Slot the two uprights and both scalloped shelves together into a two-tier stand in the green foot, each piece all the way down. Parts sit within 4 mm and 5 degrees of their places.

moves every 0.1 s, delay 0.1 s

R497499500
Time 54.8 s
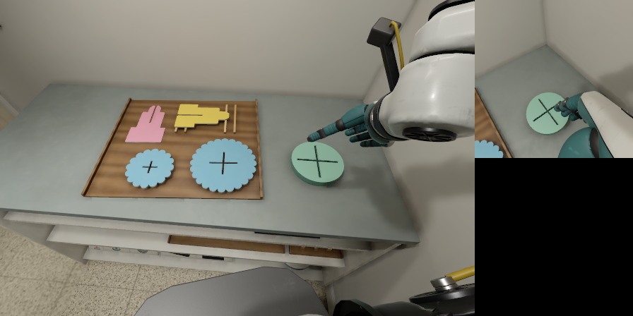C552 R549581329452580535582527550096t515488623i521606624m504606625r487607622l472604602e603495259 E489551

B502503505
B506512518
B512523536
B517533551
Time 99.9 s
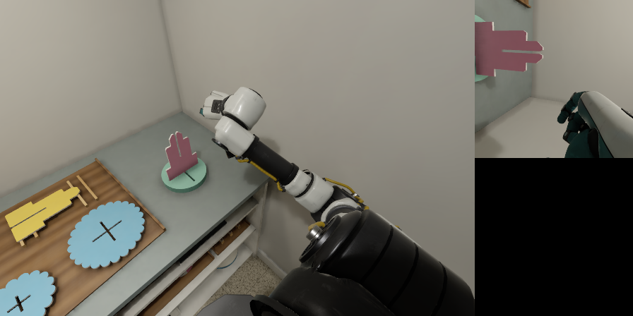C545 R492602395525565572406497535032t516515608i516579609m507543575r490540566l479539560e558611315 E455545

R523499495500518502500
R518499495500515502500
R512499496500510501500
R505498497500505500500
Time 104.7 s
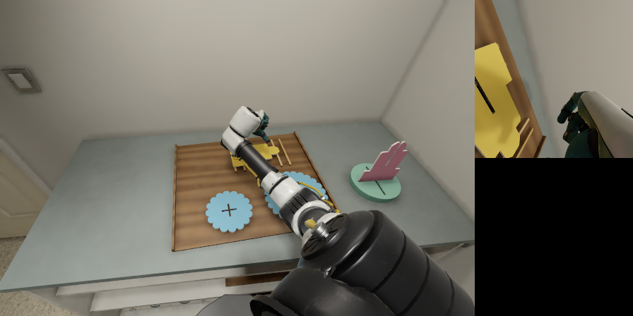C545 R528641419562577516475500597032t516515608i516579609m507543575r490540566l479539560e539615318 E455545

R508512503500504500500
R504503500
hold
R500498498
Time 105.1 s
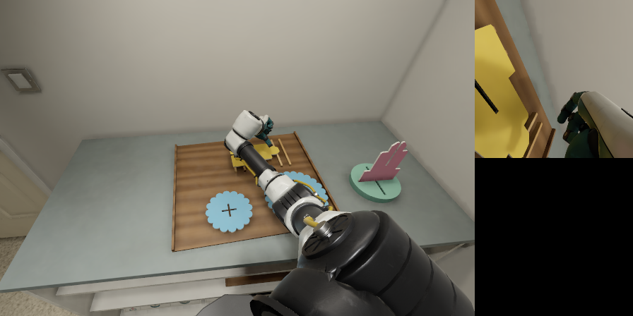C545 R532648422562578510483500599032t516515608i516579609m507543575r490540566l479539560e536614319 E455545

R501500498
R507512499
R513525500
R517532501
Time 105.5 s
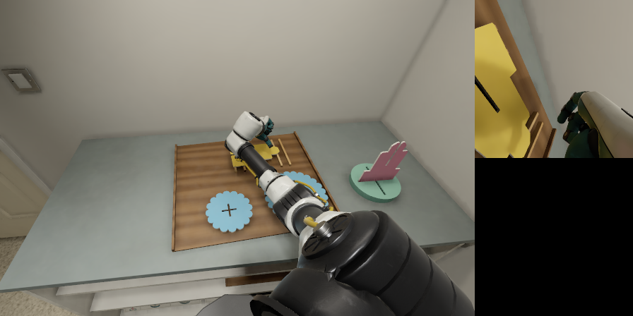C545 R533650422562578510483500599032t516515608i516579609m507543575r490540566l479539560e537614319 E455545

R516530501
R513525500
R509518500501499501500
R506511499
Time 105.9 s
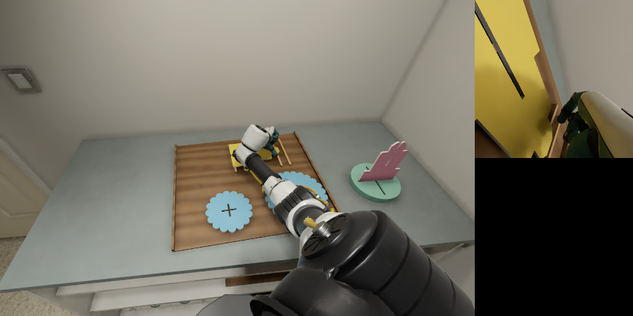C545 R540663423562578510483500599032t516515608i516579609m507543575r490540566l479539560e537615318 E455545

R504506499
hold
hold
R502501499
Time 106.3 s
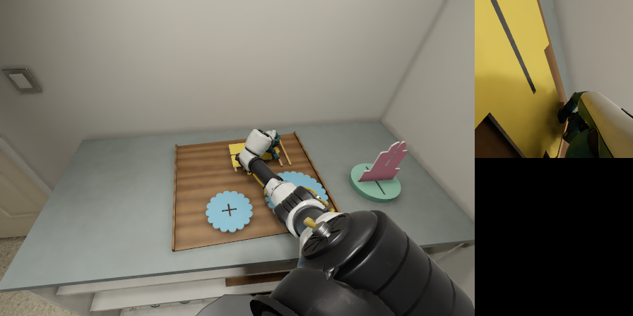C545 R541666424561578511482499598031t515515607i516579609m507543575r490540566l479539560e537615318 E455545

Rt501504499i501495499
Rt501505499
hold
Ri500497499m500500499
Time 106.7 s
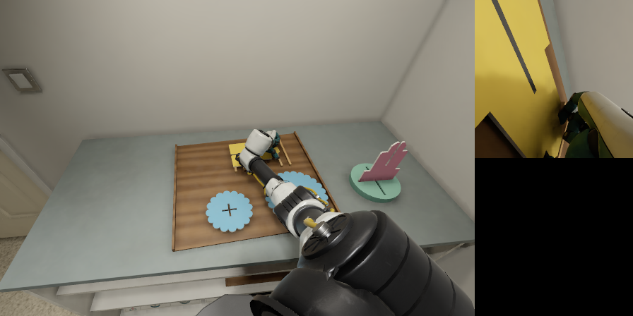C545 R541666424561578511482499598028t516517607i516577608m507543574r490540566l479539560e537615318 E455545

Rt501510498i501491497m500500497r500500497l500500498
Rt502517496i503485495l501500497
Rt502518495i503484494m500500497r500500497
Rt502518495i503483494m500500497r500500497l501501497
Ri502482494m500500497r500500497
Rm500500497r500500497l500500498
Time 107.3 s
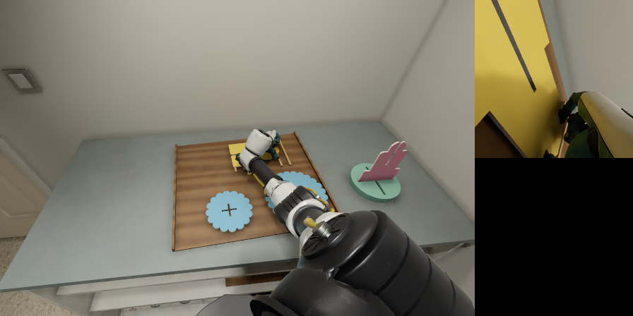C545 R541666424561578511483500598026t516519606i517577607m507543570r490540563l479539556e537615318 E455545

Rm500500497r500500497l500500498
Rt501516496i502484495m500500497l500500498
R501496499t501512497i502487496m500500497r500501497l500501498
R501490499t501509498i502490497m500500497l500501498
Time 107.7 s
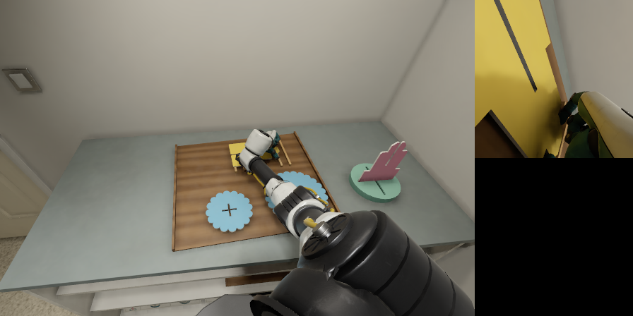C545 R541666424561578511483500598026t516519607i516577607m507543566r490540559l479540553e537615318 E455545

R500480499t500506498i501493498m500500497r500501498l500501498
R497472498t500503499i500496499m500501498
R493462497500500502500r499502499
R489456496499500505500m500501501r499502500l500500501
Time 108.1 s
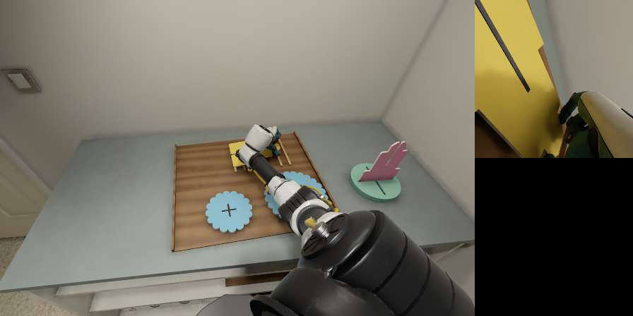C545 R541660423562578511482500598026t516519607i516577607m507544563r490541557l478541551e540615317 E455545

R485451496498500508500
R480451496498501511500m500500502r500500501
R475453495498501512500
R470456494498500511500
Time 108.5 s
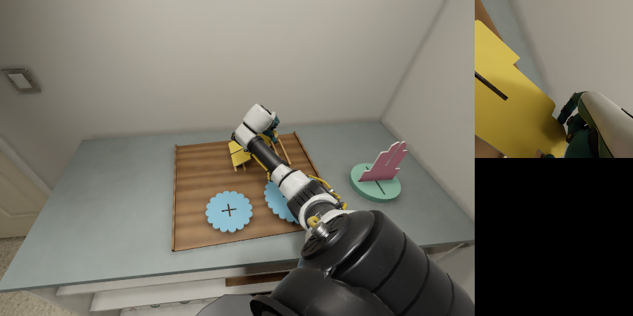C545 R535642422553584510483499598027t516518607i516577607m507545564r490543557l478541552e545611320 E455545

R467463493498500510500
R466467493498500510500
R468465494498500509500
R473462495498500507500
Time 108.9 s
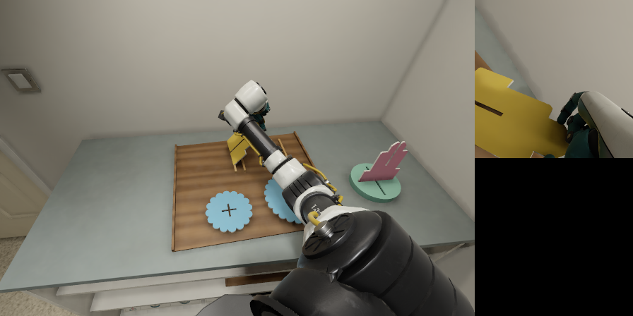C545 R521627420539592508483499599027t516518607i516576607m507545565r490542557l478541552e541608324 E455545

R481464495499500504500
R488470496
R494481497
hold
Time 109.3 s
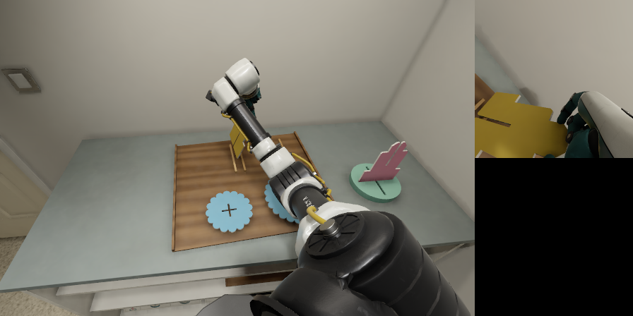C545 R513613418533594506483500598027t516518607i516576607m507544565r490542557l478541552e534604328 E455545

hold
hold
R507503498499501499500
R514508497497502499500
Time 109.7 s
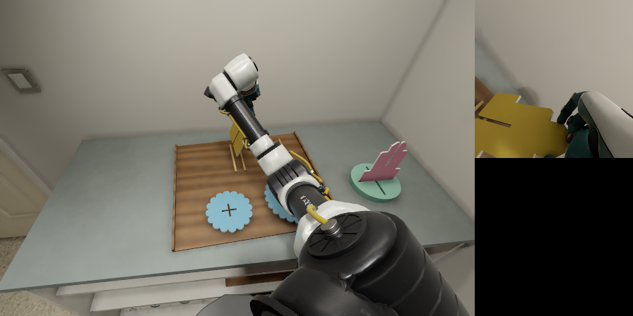C545 R512612418533594506483500598027t516518607i516576607m507544565r490542557l478541552e533604329 E455545

R522515496495503498500
R528519495494504498500
R531521494493504498500
R531520494493504498500
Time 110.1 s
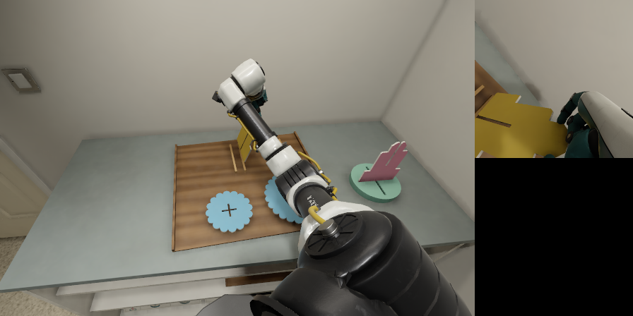C545 R521618417536593499487507599027t516518607i516576607m507544565r490542557l478541552e539604328 E455545

R528518497496503497500
R526515501499501495500
R529515503501500493500
R535518504502500491500
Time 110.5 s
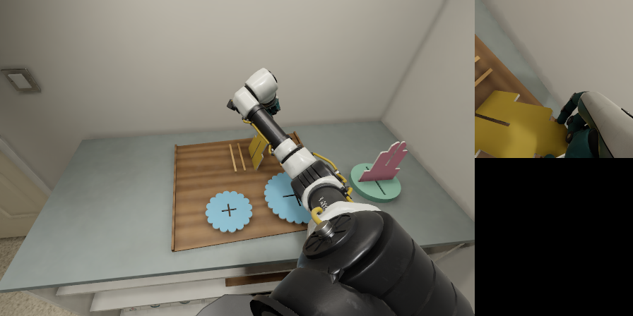C545 R532627416540591491491513599027t516518607i516576607m507545565r490542557l478541552e547603327 E455545

R538523505502500490500
R537527505502500489500
R533531504502500488500
R528534504503500488500
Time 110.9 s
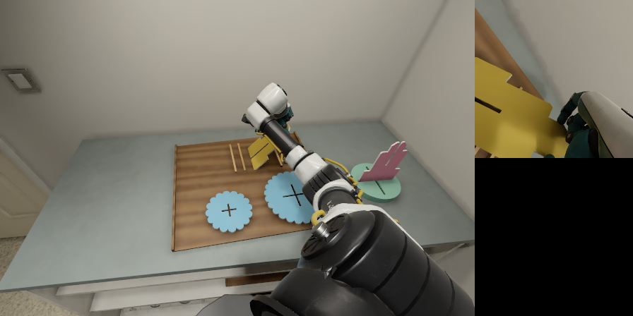C545 R548636419552585493493512599027t516518607i516576607m507545565r490542557l478541552e553604324 E455545

R525537503502500488500
R522539502502499489500
R516536501502499491500
R510531500502499492500
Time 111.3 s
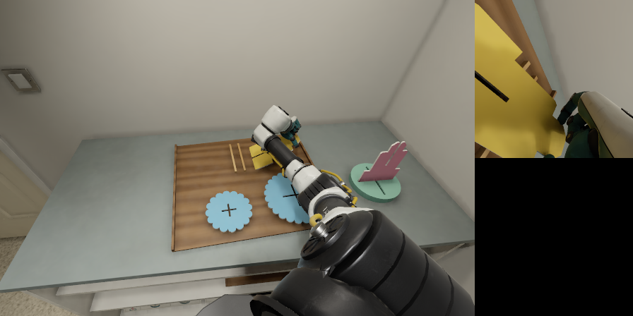C545 R560651421565576495495511599027t516518607i516576607m507545565r490542557l478541552e550608321 E455545

R505521500502500494500
R502514499
R501507499501500499500
R501503499t500503499i501498500
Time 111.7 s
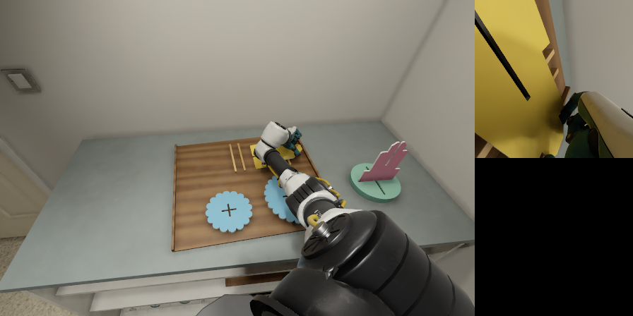C545 R563662421571570496496510599027t516518607i516576607m507545565r490542557l478541552e543610321 E455545

R500500499t500501500i500499500
Rt500499500i500501500
Rt500496502i499503502
hold
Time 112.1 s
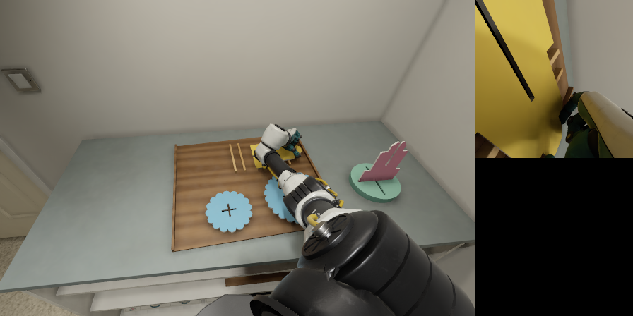C545 R564663422571570497496509599027t516518607i516577607m507545565r490542557l478541552e542610321 E455545

Rm500500502r500499502l500500501
Rm500499505r500498503l500500503
Rm500499505r500498503
Rr500500502
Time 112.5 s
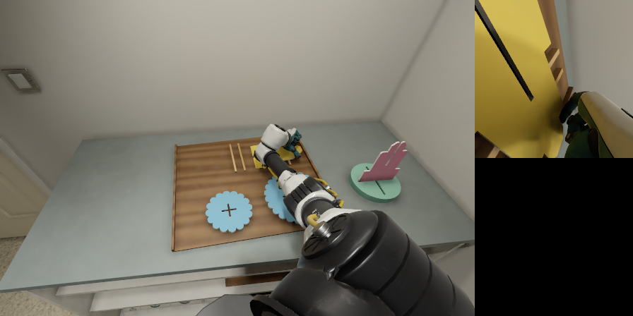C545 R564663422571570497496509599032t516515609i516579609m507544567r490541559l478541553e542611321 E455545

Rm500500503r500500502l500500502
Rm500500503r500500502
Rm500500503r500500502l501498503
R501498498503497500500r500500502l501498503
R502498498506495500500m500500501r500500502
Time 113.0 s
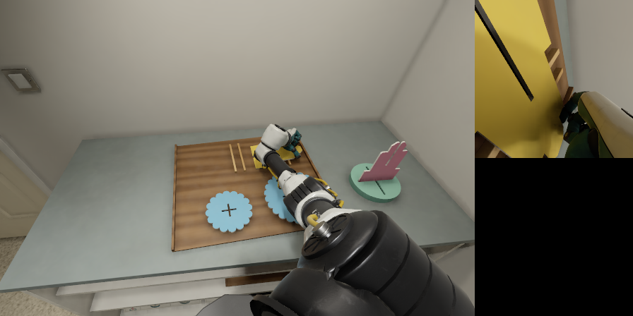C545 R564663422571570497496509599032t516515609i516579609m507543573r490541563l478540557e542611321 E455545

R504499497506494500500r500500502
R503498498506495500500m500500501r500500502
R502498498504497500500
R500498499502498500500
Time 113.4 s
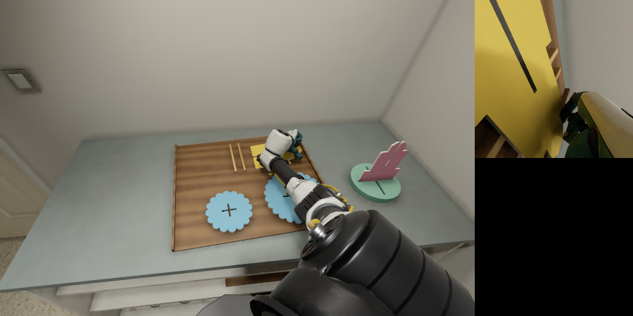C545 R565664422571570507488502599032t516515609i516579609m507543574r490540565l478539559e549613317 E455545

hold
hold
hold
Rt501505498i501495498
hold
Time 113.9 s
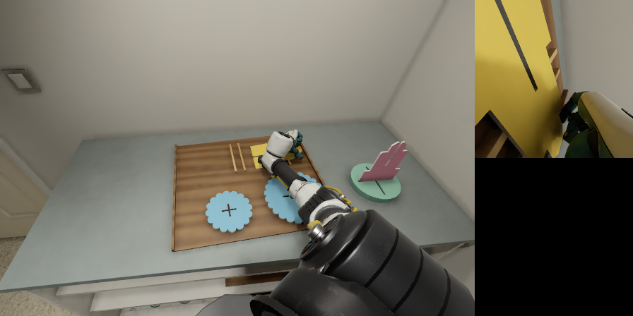C545 R565664422571570510487500599032t516515609i516579609m507543574r490540566l478539559e551613316 E455545

hold
Rt500502500i500498500
Rt500509499i501492498m500500497r500500498l501500498
Rt500515497i502485495r500500497
Rt501517496i502484494m500500497r500500497l501500497
Rt502519494i503482493m500500497r500500497
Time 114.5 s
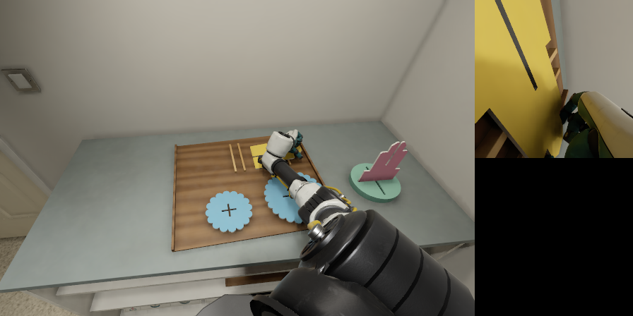C545 R565664422571570510487500599026t516518607i516576608m507543572r490540564l479539558e551613316 E455545

Rm500500497r500500497l501500498
Rt502518494m500500497r500500497l500500498
Rm500500497r500500497l500500498
R499495498t501513496i502486495m500500497l500501498
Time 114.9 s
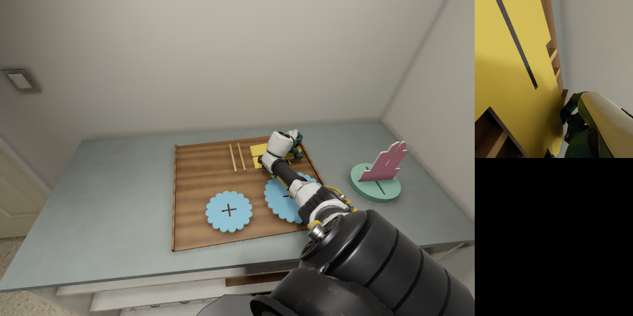C545 R565664422571570510487500599025t516519607i516576608m507543568r490540560l479539554e551613316 E455545

R499491498t501511497i502488496m500500497r500501497l500501498
R498485499t500508498i501490497m500500497l500501498
R497479499500500502500t500507498i501492498m500501498
R494471498500500505500t500506498i501493498m500501498r500501499l500501499
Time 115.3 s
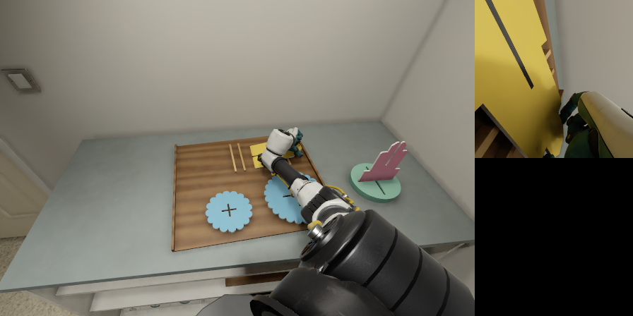C545 R564660422571570510486500599026t517519607i516576608m507544564r490541557l479540552e552613316 E455545

R489461497499500508500t500505499m500501499
R485456497499500510500i501494499r499501499l500501499
R481456496498500513500r499501499
R477460495498501514500t500505499
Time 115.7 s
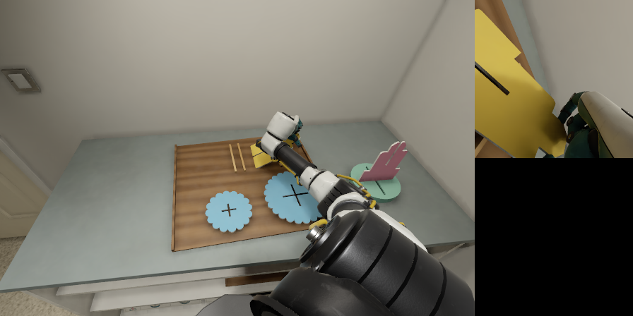C545 R559645421562578510486499599027t517518607i516576608m507545563r490542556l478542551e561607317 E455545

R473462496498500514500t500504499r500501500l500500501
R471466496498500514500m500500501
R470470495497500513500i501495498r500500501
R470470495498500512500
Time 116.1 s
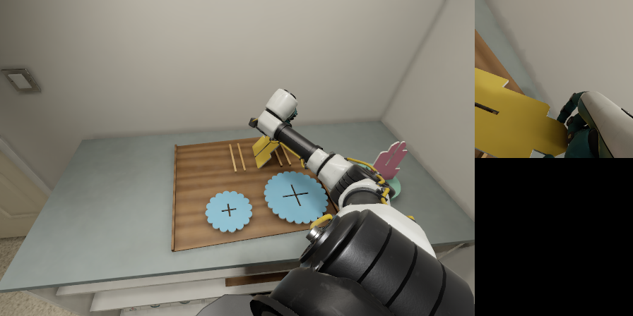C545 R548632419545589507486499599027t517518607i516576608m507545563r490543556l478542551e567599321 E455545

R472466496499500510500
R476464496499500507500i500495499m500500501r500500501
R483466497l501499501
R490475497
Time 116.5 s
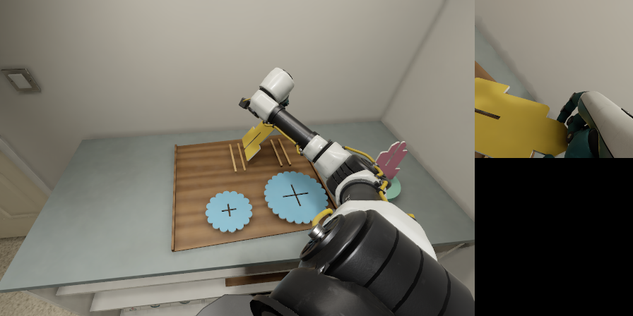C545 R537619418534594505486499599027t517518607i516577608m507545564r490542557l478542552e565596324 E455545

R496488498
hold
hold
R500498499
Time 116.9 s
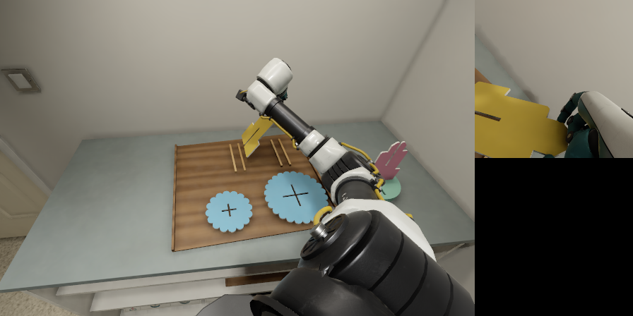C545 R535614418534594505486500599027t517518607i516577608m507545564r490542558l478541553e562595326 E455545

hold
hold
R499498499
hold
R499498499
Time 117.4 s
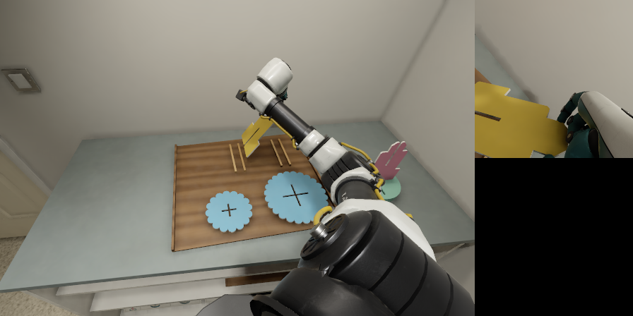C545 R535614418534594505486499599027t517518607i516577608m507545564r490542558l478541553e562595326 E455545

R499498499
hold
R500496499t499505499i501493498m500499501r500500501
R504488502501498496500t500511497i502488496l500500501
